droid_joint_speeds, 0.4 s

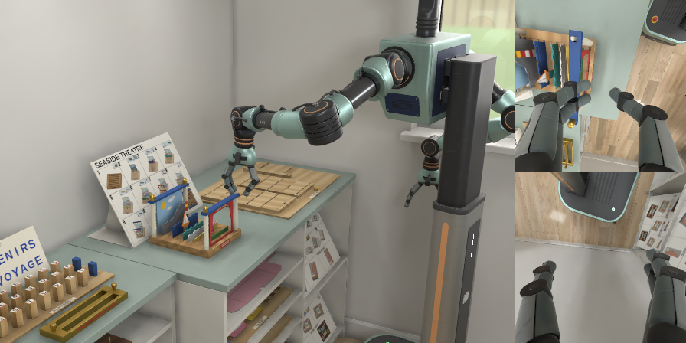R joints -58 6 126 4 -67 -16, 94 -254 -7, 0 0 -100, 94 34 0, 126, tips 0 -75 146, 12 74 147, -12 74 147. L joints -12 74 109 68 -78 33, 408 481 196, 10 1 -100, -96 -25 -10, 26, tips 0 22 145, 12 -21 146, -12 -21 147. Torso joints 841. Base. Camera -760 1903 882, 58 -75 -32, -79 -61 0

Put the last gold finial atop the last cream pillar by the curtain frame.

[0.00, 0.01, 0.00, 0.01, 0.00, 0.00, 0.00, 0.000, 0.000, 0.000, 0.000, 0.000, 0.000, 0.000, 0.000, 0.000, -0.01, 0.01, 0.01, 0.00, 0.00, 0.01, 0.79, 0.000, 0.000, 0.000, 0.000, 0.000, 0.000, 0.000, 0.000, 0.000, 0.000, 0.000, -0.004, -0.078]
